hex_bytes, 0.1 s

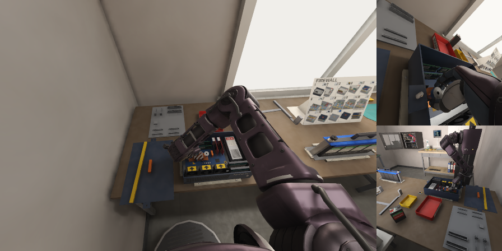R 11 600 337, 0 100 0, 60 0 80, 24, tips 13 20 104, 20 57 105, 5 57 105, -8 34 48, -18 34 43. Base. Head -12 48. Camera 659, 0 74 67, 100 0 0

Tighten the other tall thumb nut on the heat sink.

7FF7FB8018097F95B6A9880080080080080080080080080080180080C7FF7F180E800800800800800
